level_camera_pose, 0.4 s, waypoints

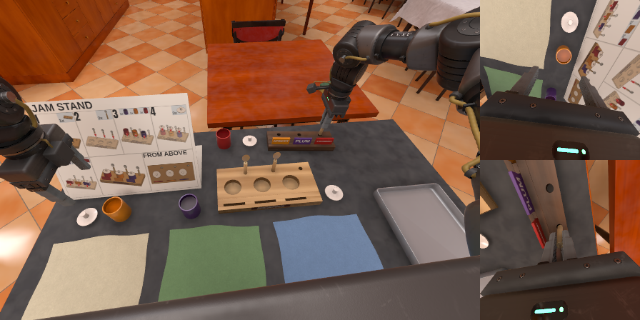R 311 500 551, 0 100 0, 1 0 100, 11. L -359 373 224, 0 100 1, -10 -1 100, 80. Base. Head -7 53. Camera 585, 0 80 61, 100 0 0
R578625388500600500501500600011 L410593306500600501490499600080 B500500500 E500500

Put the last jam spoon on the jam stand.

R574613383500600500499500600009
